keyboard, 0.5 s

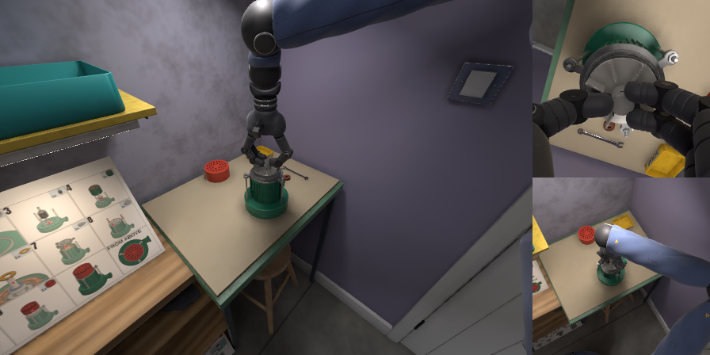R 1 349 548, 2 100 3, -93 0 36, 10, tips 0 -19 157, 15 12 158, -15 16 158. Base. Head -8 36. Camera 536, 0 59 81, 100 0 0

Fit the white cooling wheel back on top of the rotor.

> r13 z6 thumb 0 -13 3 index 0 9 1 middle 0 12 2
